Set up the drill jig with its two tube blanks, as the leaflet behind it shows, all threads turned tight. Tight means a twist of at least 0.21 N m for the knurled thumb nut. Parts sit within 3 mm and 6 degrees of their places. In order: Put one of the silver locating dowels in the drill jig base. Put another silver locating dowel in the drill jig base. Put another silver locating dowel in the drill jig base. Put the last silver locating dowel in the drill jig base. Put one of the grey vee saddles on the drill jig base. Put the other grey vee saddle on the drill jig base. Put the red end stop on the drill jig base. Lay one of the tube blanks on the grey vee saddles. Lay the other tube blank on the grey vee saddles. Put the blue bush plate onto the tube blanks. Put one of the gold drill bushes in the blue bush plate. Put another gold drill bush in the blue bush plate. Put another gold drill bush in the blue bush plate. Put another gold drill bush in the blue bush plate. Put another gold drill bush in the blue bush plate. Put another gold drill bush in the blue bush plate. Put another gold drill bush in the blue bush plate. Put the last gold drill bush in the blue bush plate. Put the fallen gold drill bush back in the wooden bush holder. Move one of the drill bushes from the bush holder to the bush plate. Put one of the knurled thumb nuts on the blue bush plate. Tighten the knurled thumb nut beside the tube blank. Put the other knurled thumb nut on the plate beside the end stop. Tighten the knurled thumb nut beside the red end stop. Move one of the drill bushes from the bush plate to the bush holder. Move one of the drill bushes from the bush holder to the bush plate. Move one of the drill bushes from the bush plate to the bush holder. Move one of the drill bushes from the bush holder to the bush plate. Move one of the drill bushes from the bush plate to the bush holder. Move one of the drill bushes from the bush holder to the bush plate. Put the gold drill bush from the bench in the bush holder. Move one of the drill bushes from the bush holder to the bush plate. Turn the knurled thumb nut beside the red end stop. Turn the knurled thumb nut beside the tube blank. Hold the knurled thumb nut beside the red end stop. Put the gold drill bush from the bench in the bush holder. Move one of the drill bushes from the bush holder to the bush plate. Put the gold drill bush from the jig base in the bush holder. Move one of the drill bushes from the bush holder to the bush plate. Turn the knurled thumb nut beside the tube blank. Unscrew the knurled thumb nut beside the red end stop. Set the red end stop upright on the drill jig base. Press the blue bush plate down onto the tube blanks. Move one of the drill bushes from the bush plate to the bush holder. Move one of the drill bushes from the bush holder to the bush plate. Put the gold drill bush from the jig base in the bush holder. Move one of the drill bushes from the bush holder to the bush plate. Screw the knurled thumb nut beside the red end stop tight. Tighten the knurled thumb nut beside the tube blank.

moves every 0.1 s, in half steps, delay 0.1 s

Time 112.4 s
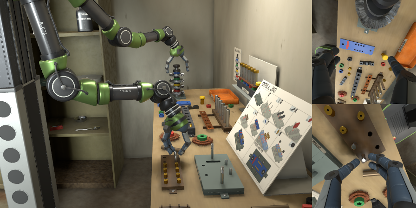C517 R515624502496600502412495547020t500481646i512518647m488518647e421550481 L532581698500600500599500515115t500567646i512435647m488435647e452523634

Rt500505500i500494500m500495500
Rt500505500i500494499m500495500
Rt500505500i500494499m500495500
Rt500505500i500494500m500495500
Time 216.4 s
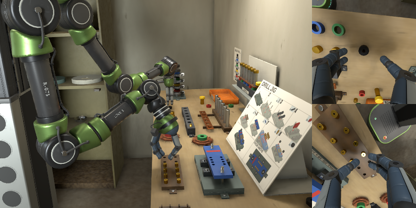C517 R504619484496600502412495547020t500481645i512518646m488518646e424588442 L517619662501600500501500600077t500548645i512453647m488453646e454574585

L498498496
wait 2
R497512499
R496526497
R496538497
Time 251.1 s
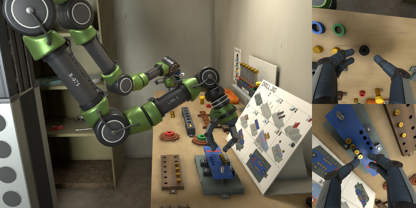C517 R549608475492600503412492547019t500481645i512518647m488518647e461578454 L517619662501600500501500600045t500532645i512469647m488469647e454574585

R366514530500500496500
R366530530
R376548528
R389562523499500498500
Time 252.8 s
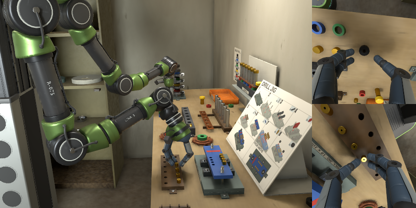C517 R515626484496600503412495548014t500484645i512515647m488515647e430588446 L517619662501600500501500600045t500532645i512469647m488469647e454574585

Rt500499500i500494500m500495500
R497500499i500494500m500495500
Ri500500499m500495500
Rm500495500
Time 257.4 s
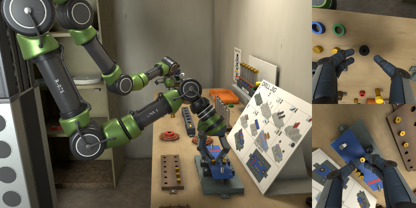C517 R542613463505600501412504548006t500485645i512509647m488507646e445585447 L517619662501600500501500600045t500532645i512469647m488469647e454574585

R497500499t500502499i500496498
Rt500501500i500499500
Rt500499500i500501500m500501500
Rt500498500i500502500m500503500
Rt500496500i500503500m500504500
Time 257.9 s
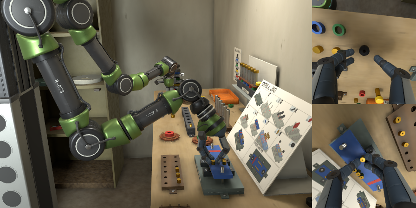C517 R542613463505600502412504548007t500484646i512510647m488507646e445585447 L517619662501600500501500600045t500532645i512469647m488469647e454574585

Rt500495500i500504500m500505500
Ri500508500m500508501
Rt500500499
Rt500501500i500504500m500505501
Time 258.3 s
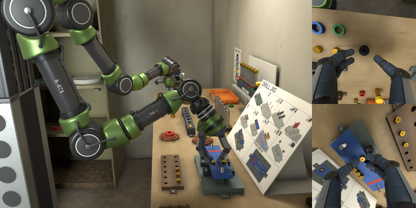C517 R542613463505600502412504548017t500480646i512514647m488513646e445585447 L517619662501600500501500600045t500532645i512469647m488469647e454574585

Ri500501499
R499498498
hold
R499494498
R497478499
R489460501501500502500
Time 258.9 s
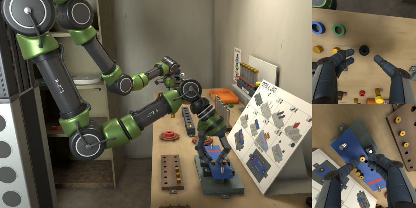C517 R542613463505600501412504548020t500480646i512518646m488517647e445585447 L517619662501600500501500600045t500532645i512469647m488469647e454574585

R464454513500500504500
R433462527501498506500
R402486540502500508500
R382512549502500508500
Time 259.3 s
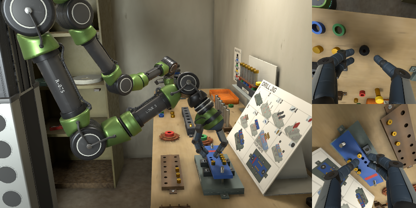C517 R540608464504600502412503548020t500480646i512518646m488517647e445585448 L517619662501600500501500600045t500532645i512469647m488469647e454574585

R381542547501500511500
R390564543501500511500
R418578532501500511500
R446582521
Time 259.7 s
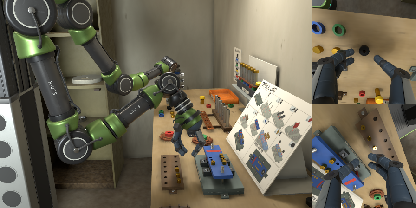C517 R521612472499600502412498548020t500480646i512518646m488517647e433587446 L516619662501600500501500600045t500532645i512469647m488469647e454574585

R472574511
R486560502
R496536500
R496520497
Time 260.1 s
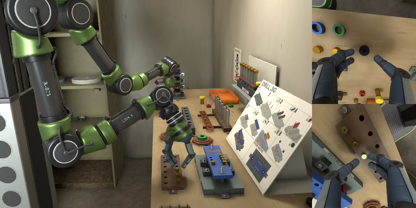C517 R515623475496600502412496548020t500480646i512518646m488517647e427588443 L517619662501600500501500600045t500532645i512469647m488469647e454574585

hold
hold
hold
hold
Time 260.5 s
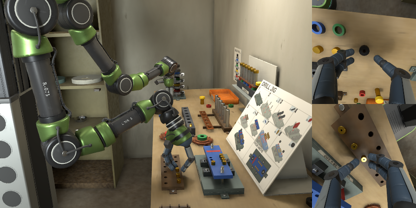C517 R514626475496600502412495548020t500480646i512518646m488517647e426588443 L517619662501600500501500600045t500532645i512469647m488469647e454574585

Rt500505500i500496500m500495500
hold
Rt500505500i500496500m500495500
Rt500505500i500496500m500495500
Rt500501500i500496500m500495500
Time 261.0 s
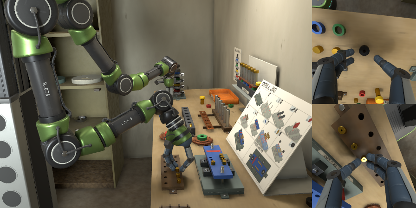C517 R515626475496600502412495548011t500485646i512514646m488512647e426588443 L517619662501600500501500600045t500532645i512469647m488469647e454574585

Ri500496501m500495500
Rt500500499i500495500m500494500
Rt500504498i500499499m500499499
Rt500508497i500498498m500498498
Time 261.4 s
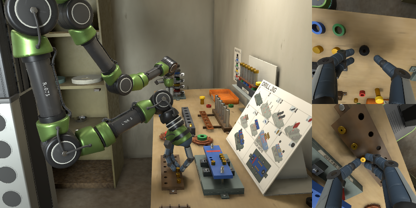C517 R514626475496600502412495548007t500484646i512510647m488506647e426588443 L516619662501600500501500600045t500532645i512469647m488469647e454574585

Ri500497498m500498498
R497486499i500498499m500499499
R497466499i500497499m500499500
R507440497499500498500t500508498m500499500
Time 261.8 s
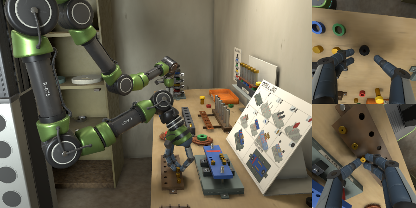C517 R515625475496600502412495548003t500487645i512511646m488505645e426588443 L517619662501600500501500600045t500532645i512469647m488469647e454574585

R527416492497500493500t500503499i500495498
R554408483495500489500i500494498
R579414476494500487500
R596432470492500488500i500493497
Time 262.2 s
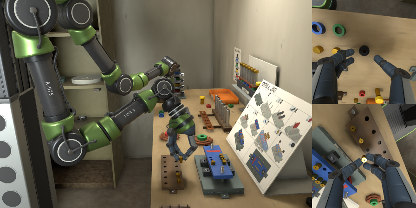C517 R519614474499600501412499548002t500489645i512512647m488504645e430588445 L516619662501600500501500600045t500532645i512469647m488469647e454574585

R604452467492500488500
R600474468492500488500
R588494472494500487500
R567510477
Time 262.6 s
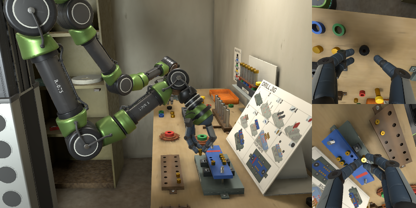C517 R535607469505600497412506548002t500488645i512511646m488504645e442585449 L517619662501600500501500600045t500532645i512469647m488469647e454574585

R542522485497500493500t500504499
R521522492
R507516497
R501508497
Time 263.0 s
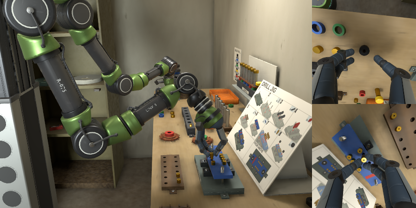C517 R542609467509600495413510547002t500488645i512511646m488504645e446584449 L517619662501600500501500600045t500532645i512469647m488469647e454574585

hold
hold
hold
R496506497499500494500
R496510497498498490500
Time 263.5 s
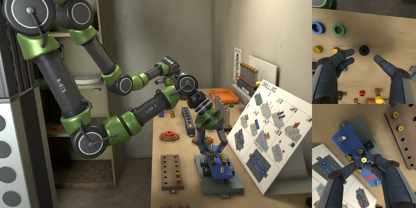C517 R543610467509599495413510547002t500489645i512511646m488504645e445584449 L517619662501600500501500600045t500532645i512469647m488469647e454574585

R495512498498498490500
R494508501
R496504497503500505500
R503502496508500516500
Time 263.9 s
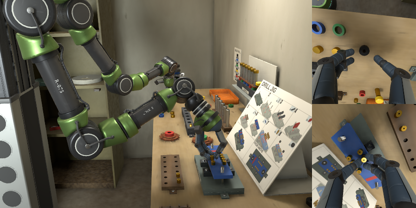C517 R542612467513599494413515547002t500489645i512511646m488504645e443585448 L516619662501600500501500600045t500532645i512469647m488469647e454574585

R506502493513502523500
R506502495513500523500
R504500494509500515500
hold
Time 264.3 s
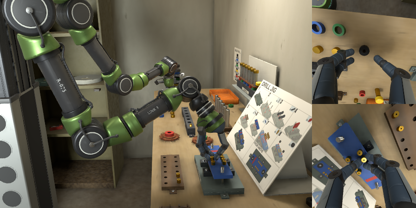C517 R543612467504600498412504548002t500489645i512511646m488504645e447584449 L517619662501600500501500600045t500532645i512469647m488469647e454574585

hold
hold
hold
hold
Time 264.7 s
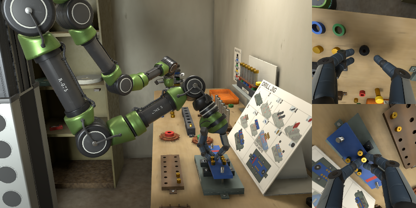C517 R543612466501600501412500547002t500489645i512511646m488504645e449584449 L516619662501600500501500600045t500532645i512469647m488469647e454574585

R499502498
R499504498i500492497m500499500
hold
R497504499
hold
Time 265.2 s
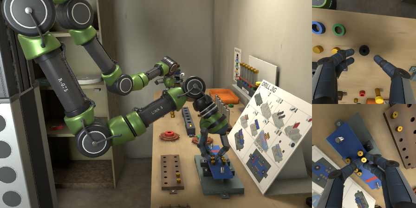C517 R543613466501600501412500547002t500488645i512511646m488503645e449584449 L517619662501600500501500600045t500532645i512469647m488469647e454574585

hold
hold
hold
hold
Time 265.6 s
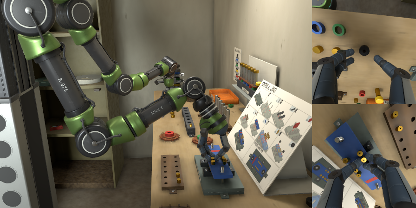C517 R543613467501600501412500547002t500488645i512511646m488503645e449584449 L517619662501600500501500600045t500532645i512469647m488469647e454574585

hold
hold
hold
hold
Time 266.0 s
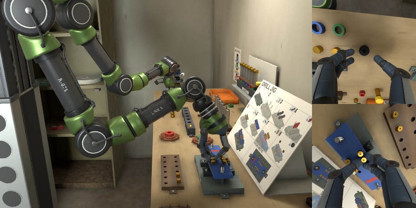C517 R543613467501600501412500547002t500488645i512511646m488503645e449584449 L517619662501600500501500600045t500532645i512469647m488469647e454574585

hold
hold
hold
hold
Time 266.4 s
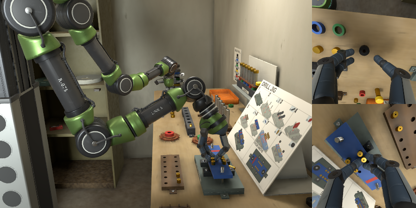C517 R543613466501600501412500547002t500488645i512511646m488503645e449584449 L517619662501600500501500600045t500532645i512469647m488469647e454574585

Rt500502500i500496499
Rt500501500i500499500
Rt500499500i500501500m500502500
Rt500497499i500502499m500503500
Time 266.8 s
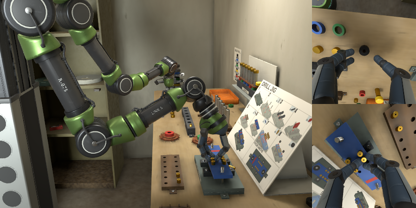C517 R543613467501600501412500547003t500488646i512512647m488503645e449584449 L517619662501600500501500600045t500532645i512469647m488469647e454574585

Rt500496499i500503499m500505500
Rt500494500i500506500m500510501
Rt500496500i500504500m500511501
hold
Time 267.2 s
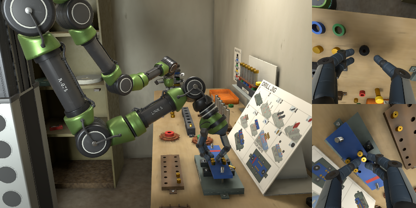C517 R543613467501600501412500547014t500483645i512516646m488511645e449584449 L517619662501600500501500600045t500532645i512469647m488469647e454574585

Rt500499500i500501500m500505501
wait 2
Rm500501500
R498488496
R496470497
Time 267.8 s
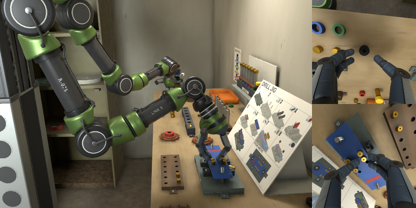C517 R543613467501600501412500547019t500481645i512518646m488517646e449584449 L517619662501600500501500600045t500532645i512469647m488469647e454574585

R481456498501500502500
R450456497
R414472496502500504500
R385496495502500504500
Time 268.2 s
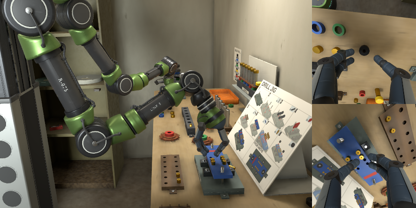C517 R540608466500600501412500547019t500481645i512518646m488518646e449584449 L517619662501600500501500600045t500532645i512469647m488469647e454574585

R374524495503500505500
R378552495503500505500
R400572494503500505500
R429582496
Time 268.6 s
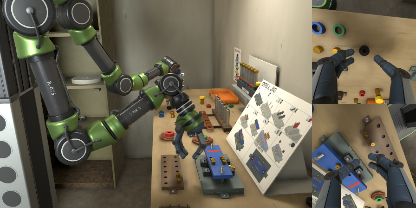C517 R521611466498600502412497547019t500481645i512518646m488518646e434587445 L516619662501600500501500600045t500532645i512469647m488469647e454574585

R459578497502500504500
R479568499
R490550498
hold
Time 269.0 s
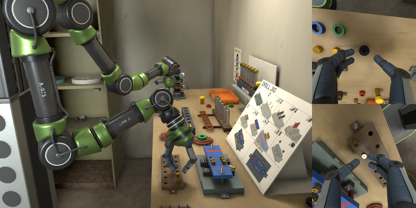C517 R515623466496600502412495547019t500481645i512518646m488518646e424588441 L517619662501600500501500600045t500532645i512469647m488469647e454574585

hold
hold
R499500498
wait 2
Rt500504500i500496500m500496500
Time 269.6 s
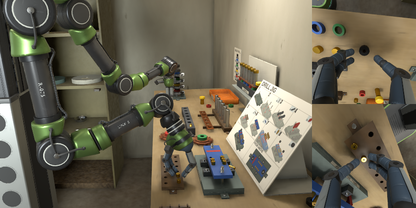C517 R514626466496600503412495547019t500481645i512518646m488518646e423588441 L517619662501600500501500600045t500532645i512469647m488469647e454574585

hold
Ri500496500m500496500
Rt500504500i500496500m500496500
Ri500496500m500496500
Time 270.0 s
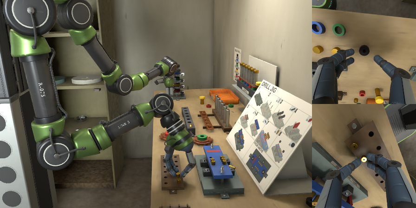C517 R514626466496600503412495547012t500485645i512514646m488514646e423588441 L517619662501600500501500600045t500532645i512469647m488469647e454574585

Rt500499500i500496500m500496500
Ri500496500m500495500
Ri500501500m500495500
Rm500495500
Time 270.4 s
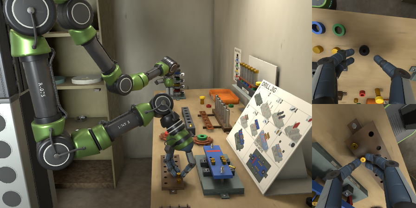C517 R514626466496600503412495547008t500484645i512511647m488509647e423588441 L517619662501600500501500600045t500532645i512469647m488469647e454574585

Rt500501500i500498500m500500499
Rt500505499i500495499m500499499
Rt500507498i500494498m500498498
hold
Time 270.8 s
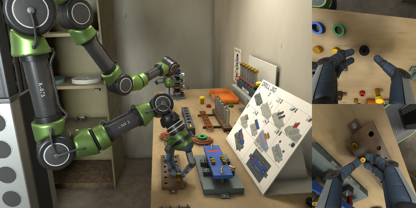C517 R515626466496600503412495547006t500485645i512510647m488506646e423588441 L517619662501600500501500600045t500532645i512469647m488469647e454574585

Ri500495498m500497499
R497490499
R497470499m500499500
R506444499498500496500
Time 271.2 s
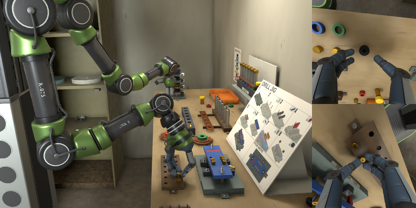C517 R514625466496600503412495547003t500486645i512510646m488503644e423588441 L517619662501600500501500600045t500532645i512469647m488469647e454574585

R523418502497500493500i500494498
R548408508495500489500
R575412513494500487500
R596428517494500487500
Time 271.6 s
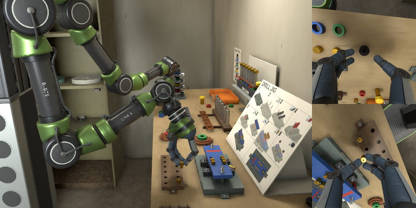C517 R519614467500600501412499547002t500487645i512510647m488503644e427588443 L516619662501600500501500600045t500532645i512469647m488469647e454574585

R605450517492500488500
R603472516494500487500
R589492515495502489500
R570508511496502491500
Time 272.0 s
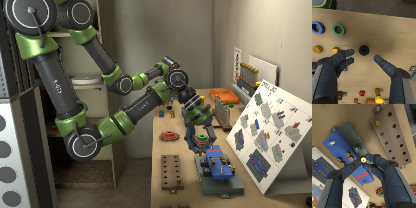C517 R535607469506600497412506547002t500487645i512510647m488503644e441586448 L517619662501600500501500600045t500532645i512469647m488469647e454574585

R543520506497500493500
R523522502
R509518500
R502510499
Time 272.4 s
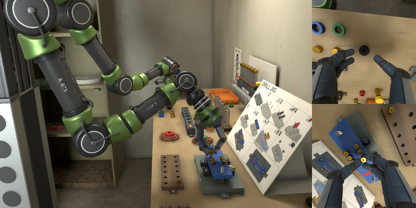C517 R542609471509599495412510547002t500487645i512510647m488503644e446584450 L517619662501600500501500600045t500532645i512469647m488469647e454574585

hold
hold
hold
R496500500499500494500
R496502500498500490500
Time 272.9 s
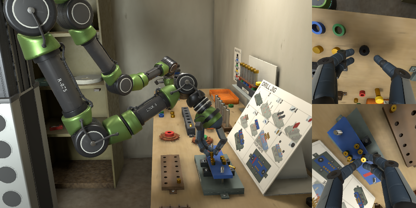C517 R543610471509599495412511547002t500487645i512510647m488503644e446584450 L517619662501600500501500600045t500532645i512469647m488469647e454574585

R494506501498500490500
R496510500
R496508500
R496506500500500500500
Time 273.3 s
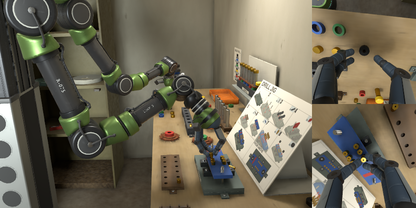C517 R542611471514599494413515547002t500487645i512510647m488503644e444585450 L516619662501600500501500600045t500532645i512469647m488469647e454574585

R499504498504500509500i500492497
R503502496510500517500
R506502493513500523500
R506500493513500523500
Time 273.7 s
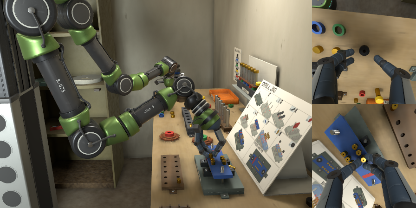C517 R542612471511599495413511547002t500487645i512510647m488503644e445585450 L516619662501600500501500600045t500532645i512469647m488469647e454574585

hold
R501498497
R499498498502500504500
hold
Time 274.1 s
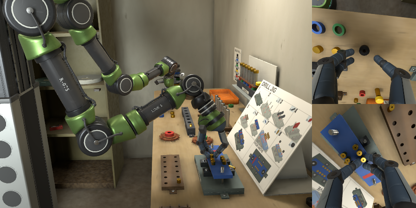C517 R543612471501600501412500548002t500487645i512510647m488503644e449583450 L517619662501600500501500600045t500532645i512469647m488469647e454574585

hold
hold
hold
R499502498
R497506499
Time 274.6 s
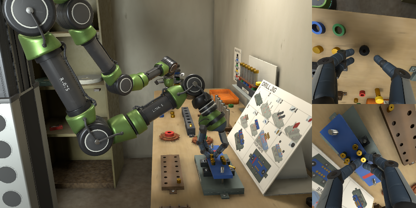C517 R543612471500600501412500548002t500487645i512510647m488503644e450583450 L517619662501600500501500600045t500532645i512469647m488469647e454574585

hold
hold
hold
hold
Rt500502500i500496499
